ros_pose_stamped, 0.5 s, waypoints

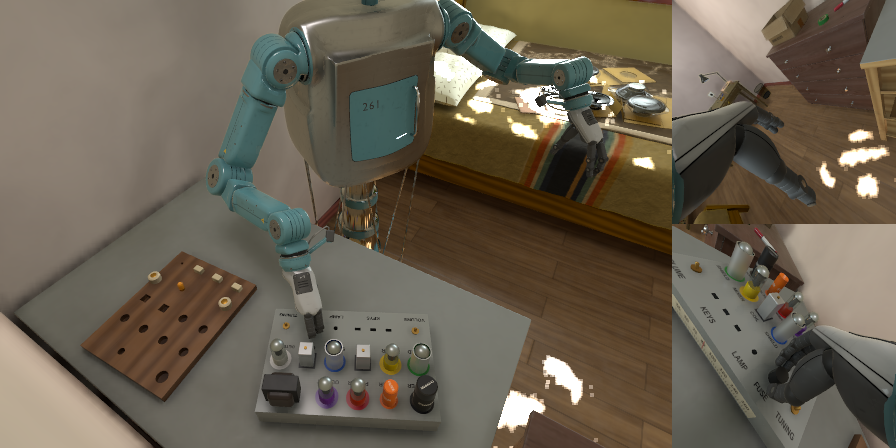R 424 -369 79, 0 -1 -100, 97 -25 0, 30, tips 15 24 124, 24 69 125, 6 69 126. L 396 423 205, 0 0 -100, -100 0 0, 96, tips 15 12 123, 21 -106 124, 4 -106 125. Base. Camera 862 -517 816, -64 32 -70, 47 88 -3
right_pose: {position: {x: 0.4244, y: -0.3690, z: 0.0789}, orientation: {x: 0.790, y: 0.613, z: -0.004, w: 0.004}}
right_gripper: {position: 0.0298}
right_thumb: {thumb_x: 0.0149, thumb_y: 0.0244, thumb_z: 0.1242}
right_index: {index_x: 0.0236, index_y: 0.0689, index_z: 0.1252}
right_middle: {middle_x: 0.0064, middle_y: 0.0694, middle_z: 0.1256}
left_pose: {position: {x: 0.3964, y: 0.4229, z: 0.2054}, orientation: {x: 0.707, y: -0.707, z: 0.000, w: 0.000}}
left_gripper: {position: 0.0960}
left_thumb: {thumb_x: 0.0151, thumb_y: 0.0119, thumb_z: 0.1231}
left_index: {index_x: 0.0212, index_y: -0.1056, index_z: 0.1243}
left_middle: {middle_x: 0.0041, middle_y: -0.1062, middle_z: 0.1253}
base: {forward: 0.0000, left: 0.0000, turn_left: 0.000}

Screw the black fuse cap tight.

right_pose: {position: {x: 0.4243, y: -0.3716, z: 0.0784}, orientation: {x: 0.371, y: 0.929, z: -0.002, w: -0.001}}
right_gripper: {position: 0.0304}
right_thumb: {thumb_x: 0.0146, thumb_y: 0.0240, thumb_z: 0.1242}
right_index: {index_x: 0.0236, index_y: 0.0690, index_z: 0.1252}
right_middle: {middle_x: 0.0064, middle_y: 0.0692, middle_z: 0.1256}
left_pose: {position: {x: 0.3965, y: 0.4231, z: 0.2054}, orientation: {x: 0.707, y: -0.707, z: 0.000, w: 0.000}}
base: {forward: -0.0002, left: 0.0000, turn_left: 0.000}
